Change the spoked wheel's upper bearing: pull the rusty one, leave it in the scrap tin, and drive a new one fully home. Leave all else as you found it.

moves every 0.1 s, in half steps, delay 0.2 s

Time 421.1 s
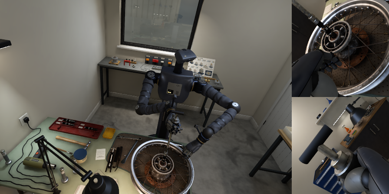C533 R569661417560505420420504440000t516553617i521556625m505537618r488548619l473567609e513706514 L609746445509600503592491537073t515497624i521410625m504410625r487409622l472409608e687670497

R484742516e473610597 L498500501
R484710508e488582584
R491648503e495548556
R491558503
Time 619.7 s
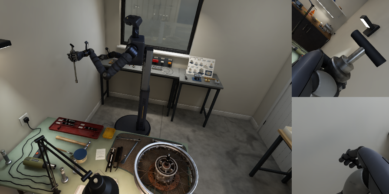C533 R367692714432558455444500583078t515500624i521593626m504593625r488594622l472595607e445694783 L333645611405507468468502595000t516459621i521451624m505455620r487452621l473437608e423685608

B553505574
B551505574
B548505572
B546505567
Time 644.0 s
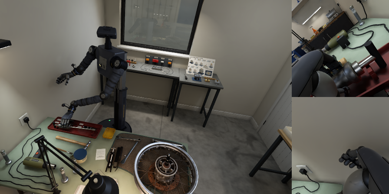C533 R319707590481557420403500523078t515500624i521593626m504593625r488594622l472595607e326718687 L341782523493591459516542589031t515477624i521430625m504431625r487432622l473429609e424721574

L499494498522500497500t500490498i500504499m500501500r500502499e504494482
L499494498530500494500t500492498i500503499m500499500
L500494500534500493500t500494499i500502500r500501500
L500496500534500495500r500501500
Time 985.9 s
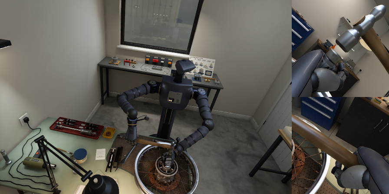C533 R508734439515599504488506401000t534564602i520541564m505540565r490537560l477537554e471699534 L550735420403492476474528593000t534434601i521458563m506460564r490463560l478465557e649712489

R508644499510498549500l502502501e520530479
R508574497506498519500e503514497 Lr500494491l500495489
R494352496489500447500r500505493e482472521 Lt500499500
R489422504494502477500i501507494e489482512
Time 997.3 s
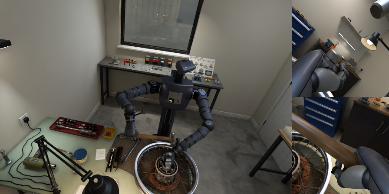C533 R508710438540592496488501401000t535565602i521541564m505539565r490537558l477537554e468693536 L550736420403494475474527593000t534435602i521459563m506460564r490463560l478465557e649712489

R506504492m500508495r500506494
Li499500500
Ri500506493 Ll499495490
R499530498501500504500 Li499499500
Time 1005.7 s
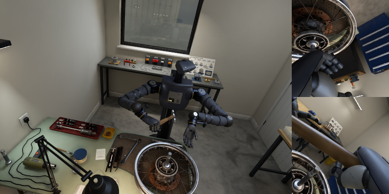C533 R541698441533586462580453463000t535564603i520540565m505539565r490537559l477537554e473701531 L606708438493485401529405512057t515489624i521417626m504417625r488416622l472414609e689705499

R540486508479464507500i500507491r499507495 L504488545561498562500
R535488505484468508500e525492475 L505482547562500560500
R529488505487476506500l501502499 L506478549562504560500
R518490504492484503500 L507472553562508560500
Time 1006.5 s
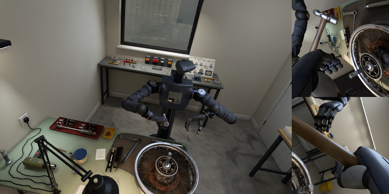C533 R554694443541578452591459510000t535564603i520540565m505539565r490537559l476537554e482702522 L608702462466562429585487448057t515489624i521417626m504417625r488416622l472414609e703706510

Rr500507495 L530450566554534556500
Ri500507492 L525454561548534549500
Rl502501499 L509464554539530542500
L481480544527524531500
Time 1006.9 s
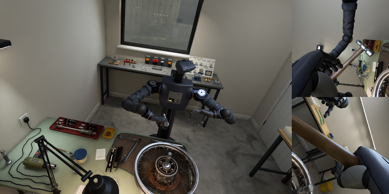C533 R554694442541578452591459510000t535564603i520540565m505539565r490537559l476537554e482702522 L612692476432563464568539438057t515489624i521417626m504417625r488416622l472414609e708714519

L454494532517516520500
Rl503501500 L427506522507508508500e466520473
L415514516e461510466
L422512513500500500500e462510468
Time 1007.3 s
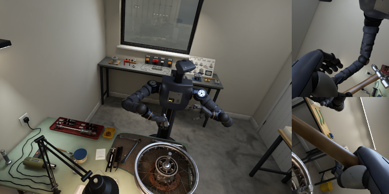C533 R555694442541578452591459510000t535564603i520540565m505539565r490537559l476537554e482702522 L608686487414549491544567440057t515489624i521417626m504417625r488416622l472414609e704723519

Rl502502499 L436510511e466508473
L456508506e477504482
Rr500507494 L476504504
Rm500508495 L491502503
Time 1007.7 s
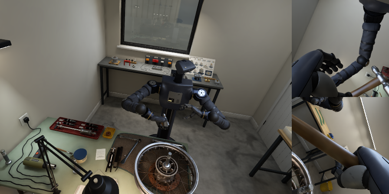C533 R554694442541578452591459510000t535564603i520540565m505539565r490537559l477537555e482702522 L590689490413549493543568440057t515489624i521417626m504417625r488416622l472414609e696725512

hold
Ri501507492
hold
Rl501502499
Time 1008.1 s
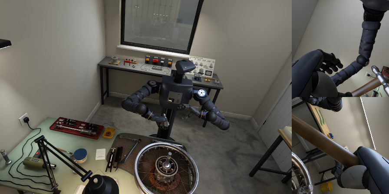C533 R554694442541578452591459510000t535564603i520540565m505539565r490537559l477537555e482702522 L588689491413549493543568440057t515489624i521417626m504417625r488416622l472414609e694725511

hold
R499496504 L500500500
R500496506
L500500500
Ri500507492
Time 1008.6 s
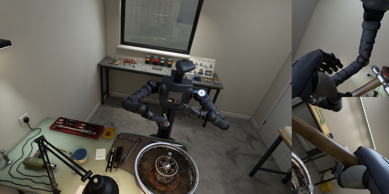C533 R554694443541578452591459510000t535564603i521540565m506539565r490537559l476537554e482702522 L588689491413549493543567440057t515489624i521417626m504417625r488416622l472414609e694725511

hold
Rr499507494 Lt500498500i500501500m500502500r500502500l500503500
Rl502502499 L496504501t500497500m500501500r500504500l500504500
L488510502t501484498i500507499m500504499r500504500
Rm500508494 L474522504499498498500t500497500i500504500m500503500
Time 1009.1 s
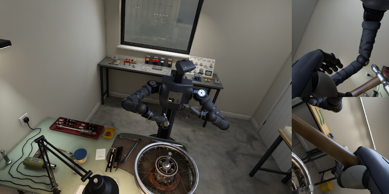C533 R554694443541578452591459510000t535564603i521540565m506539565r490537559l476537554e482702522 L588689490413549493543567440057t515489624i521417626m504417625r488417622l472415609e694725511

Ri500507491 L460532507499496498500t500488498i500507499m500505499
L451540506499494498500t499506501i500499500m500501501
L447544505499494498500e479512492
L448540502499496498500t500507501
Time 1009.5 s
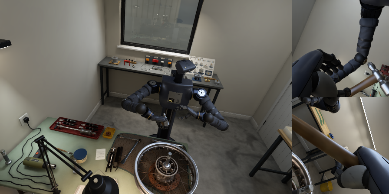C533 R554694443541578452591459510000t535564603i521540565m506539565r490537559l476537554e482702522 L582694491414550491545567441043t515481624i521423625m504421625r488420622l472418609e691727510

L454532501
L459526497
Ri499507492 L461524496
L465520497
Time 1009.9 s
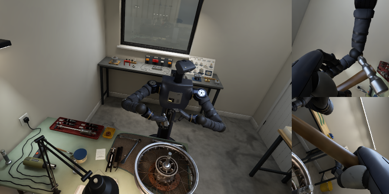C533 R554694443541578452591459510000t535564603i520540565m506539565r490537559l476537554e482702522 L571703491415551489547566442049t515485625i521421625m504421626r488420622l472418609e686730508

L472516497
L480512498
Rr500507493 L487508500
Ri500507492 L494504500
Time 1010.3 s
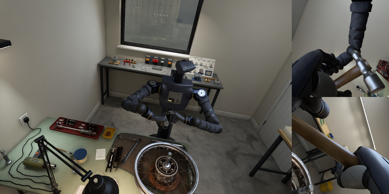C533 R554694443541578452591459510000t535564603i520540565m506539565r490537559l476537554e482702522 L563708490415551489547566442049t515485624i521421625m504421626r488420622l472418609e679733506

hold
hold
Lt500494500i500505500m500506500r500505500l500506500
hold
Ri501507492 Li500505500m500506500r500505500l500506500
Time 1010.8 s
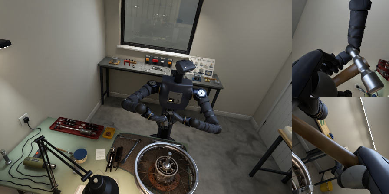C533 R554694443541578452591459510000t535564603i520540565m506539565r490537559l476537554e482702522 L561709490415551489547566442049t515485624i521421625m504421626r488420622l472418609e678734506

Lt500496500i500505500m500506500r500505500l500506500
Lt500496500i500505500m500506500r500505500l500506500
Lt500496500i500504500m500506500r500505500l500506500
Lt500495500i500505500m500506500r500505500l500505500
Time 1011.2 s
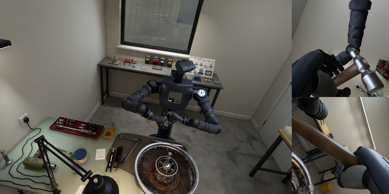C533 R554694443541578452591459510000t535564603i521540565m506539565r490537559l476537554e482702522 L561709490415551489547566442036t515479625i521427625m504428626r488426622l472426609e678734506

Rm499508495 Lt500495500i500504500m500506500r500505500l500505500
Lt500495500i500505500m500506500r500505500l500505500
Ri500507492 Lt500495500i500505500m500506500r500505500l500505500
Lt500495500i500505500m500506500r500505500l500505500
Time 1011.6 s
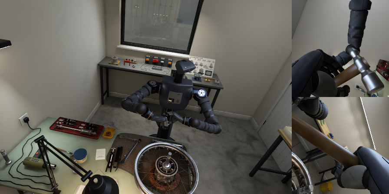C533 R554694443541578452591459510000t535564603i521540565m506539565r490537559l476537554e482702522 L561709490415551489547566442024t515474625i521433625m504436626r488433622l472433609e678734506

Lt500495500i500505500m500506499r500505500l500505500
Lt500499500i500505500m500501499r500503500l501505500
Li500505500r500500499l501499500
Lt500499499i500505500
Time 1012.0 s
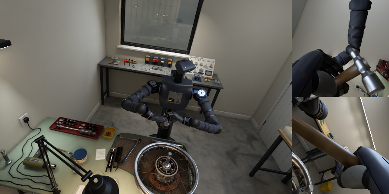C533 R554694443541578452591459510000t535564603i520540565m505539565r490537559l476537554e482702522 L561709490415551489547566442015t515470625i521439625m504442626r488438622l472438609e678734506

Rm500508494r499507494 Lt501482495i500506498m500506498r500502499l500501500
Lt504464485i499515493m501511496r500503499l500501500
Lt507451472i498524487m501515493r501505498l500502499
Lt507453472i498524487m501514493r501507498l501505499
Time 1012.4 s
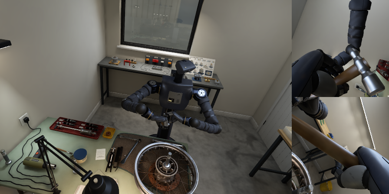C533 R554694443541578452591459509000t535564603i520540565m505539565r490537559l476537554e482702522 L561709490415551489547566442013t515470625i521442626m504442625r487438621l473438609e678734506

Lt506460476l501508498
Lt504466479m500503498r500503499l502509498
Ri499506492 Lt504469481i497521490m500502500r500502500l502509498
hold
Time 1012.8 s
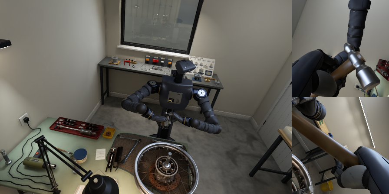C533 R555693443541578453590457507000t535564602i521541565m506539565r490537559l476537554e482702522 L561709490415551488547566441000t517455620i522447623m505453621r488445619l472436610e677734506

Lm500506497
Rl503501500 Lt505468480i498522489r500502500l503509498
Ri499506491 Lt503478489i498515494m500504498r500501500l502506499
Lt501494498i500504499m501500500r500499500l500501500
Lt500501500i501499500m500498501r500498500l500499500
Lt500502500i501498500m500496501r500497500l500497500
Rl502503499 Lt500502499i501497499m500495500r500496500l500497500
Ri500505491 L503498503500498500500t500505500i501495500m500492501r500494500l500496500
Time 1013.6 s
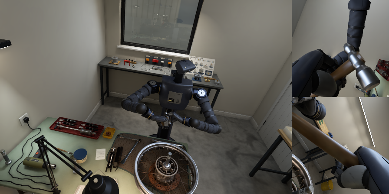C533 R555693443540578453590457507000t535564602i520541565m506539565r490537559l477536555e482702523 L561709490415551489547566441000t516457621i521445624m505453622r488446620l472435610e677734506

Rl501503499 Lt500516502i500484501m500484502r500490501l501490499
L503496501t499520502i499484501m500484502r500489501l500491499
Ri500507491 Lt499518502i499491501m500482502r500487501l500496500
Ri500507491 Lt499506501m499490501r499492501l500501500
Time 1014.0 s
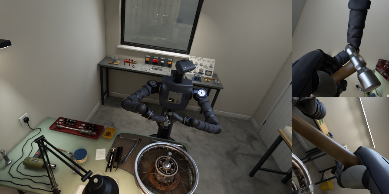C533 R554694443540578452590458508000t535564602i520540565m505539565r490537559l477537555e482702523 L561709490415551488548566442010t516465622i522438624m505443623r488438620l472429610e678733506

Rm500508495 Lt500499501m499496501r499497501
Rl502502500 L498502501m500501500
Rr500507494 L496502501m500502500
L496502501
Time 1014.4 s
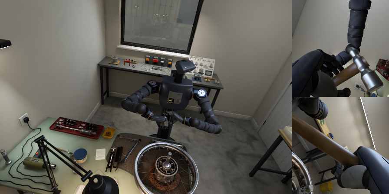C533 R554694443541578452591459510000t535564603i520540565m505539565r490537559l476537554e482702522 L561709490415551488548566442037t515480624i521428625m504427625r487427622l473426609e678733506

L496502499
L496502499502502499500
L495500497503506495500
L494498496504510492500
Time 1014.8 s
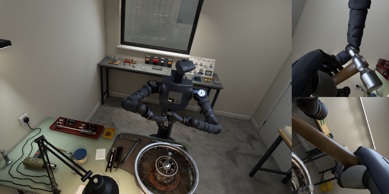C533 R554694443541578452591459510000t535564603i520540565m505539565r490537559l476537555e482702522 L560709490415551488548566442034t515478624i521429625m504429625r487427622l473426609e677734506

Rl502501499 L493498492505514490500e477476476
Ri500507492 L492498488508520485500
L491496486508524480500
L489496487508526480500
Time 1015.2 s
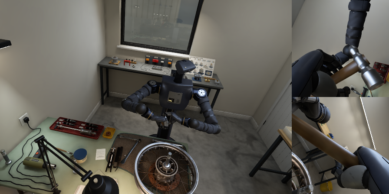C533 R554694443541578452591459510000t535564603i520540565m505539565r490537559l476537555e482702522 L559710489417556496547565440034t515478624i521429625m504429625r487428622l473426609e674731502

L489496487510526480500
L491496486510524480500
L491494486508524480500
L492496490507522483500
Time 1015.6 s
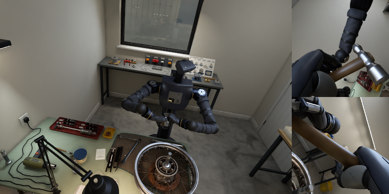C533 R554694443541578452591459510000t535564603i520540565m505539565r490537559l476537554e482702522 L557710486428567516544563436034t515478624i521429625m504429625r487428622l473426609e663723495

L493496492506516485500
L494498496505510490500
L497498497503506495500
hold
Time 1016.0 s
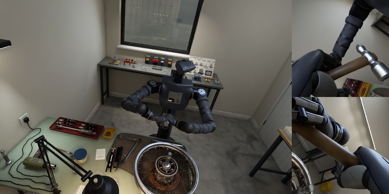C533 R554694443541578452591459510000t535564603i520540565m505539565r490537559l476537554e482702522 L556709484440574531542561433034t515478624i521429625m504429625r487428622l473426609e653716491

hold
L501500502500500500500t500498500i500501500m500501500r500503500l500502500
Lt500495500i500504500m500505500r500506500l500505500
Ri501507492 Ll500505500
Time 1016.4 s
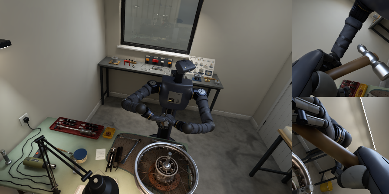C533 R554694443541578452591459510000t535564603i520540565m505539565r490537559l476537554e482702522 L556709484443575533541561432034t515478624i521429625m504429625r487428622l473426609e650715490

Rl502502499 Lt500495500i500504500m500505500r500506500l500505500
Lt500496500i500504500m500505500r500506500l500505500
Lt500496500i500504500m500505500r500506500l500505500
Ri500507492 Lt500496500i500504500m500505500r500506500l500505500
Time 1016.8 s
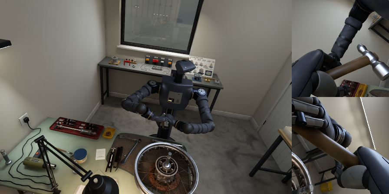C533 R554694443541578452591459510000t535564603i521540565m506539565r490537559l476537554e482702522 L556709484443575533541561432024t515472624i521433625m504434625r487435622l473432609e650715490

Lt500496500i500504500m500505500r500506500l500505500
Lt500496500i500504500m500505500r500506500l500505500
Lt500496500i500504500m500505500r500506499l500505500
Lt500496500i500504500m500505500r500506499l500505500
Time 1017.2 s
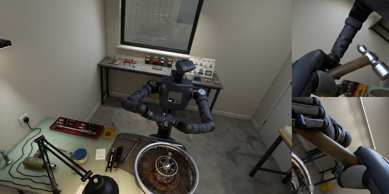C533 R554694443541578452591459510000t535564603i521540565m506539565r490537559l476537554e482702522 L556709484443575533541561432013t515468624i521438625m504440625r487442622l473438609e650715490

Lt499495500i500505500m500505500l500505500
Lt499495500i500505500m500505500l500505500
Rl502502500 Lt500495500i500499500m500504500
Lt500495500i500498500
